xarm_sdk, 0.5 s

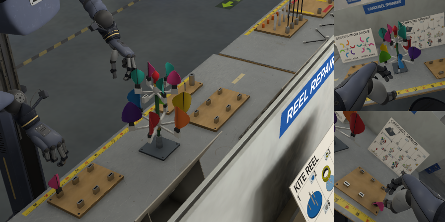R 225 -235 156, 1 1 -100, 98 -20 1, 16, tips 15 31 124, 24 62 126, 7 62 125, -10 40 66, -21 40 59. L 258 218 209, -4 -42 -91, -100 9 0, 33, tips 15 -23 125, 23 -70 125, 6 -71 125, -10 -41 66, -22 -39 60. Base. Camera 983 -1290 1139, -29 78 -55, 95 31 -5
right.set_servo_cartesian([225.4, -234.7, 155.8, 179.6, -0.4, 78.4])
right.set_gripper_position(143)
right.move_thumb(14.8, 31.1, 124.4)
right.move_index(23.6, 62.1, 125.7)
right.move_middle(6.6, 62.4, 125.2)
right.move_ring(-9.8, 40.0, 65.9)
right.move_little(-21.0, 39.6, 59.3)
left.set_servo_cartesian([257.5, 217.7, 209.2, -179.8, -24.9, -95.3])
left.set_gripper_position(291)
left.move_thumb(14.8, -22.8, 124.6)
left.move_index(23.4, -70.3, 125.1)
left.move_middle(6.2, -71.0, 125.3)
left.move_ring(-10.1, -40.5, 65.9)
left.move_little(-21.7, -39.5, 59.7)
base.move(0.0, 0.0, 0.0)

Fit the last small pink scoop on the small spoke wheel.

right.set_servo_cartesian([217.0, -242.6, 120.1, 180.1, -0.2, 74.4])
right.move_thumb(14.8, 31.2, 124.4)
right.move_middle(6.6, 62.5, 125.9)
right.move_ring(-9.9, 39.9, 65.6)
right.move_little(-20.7, 39.6, 59.3)
left.set_servo_cartesian([257.5, 217.9, 209.1, -179.8, -24.9, -95.3])
left.move_thumb(14.7, -22.5, 124.7)
left.move_middle(6.1, -70.9, 125.8)
left.move_ring(-10.2, -40.6, 65.9)
left.move_little(-21.5, -39.5, 59.7)
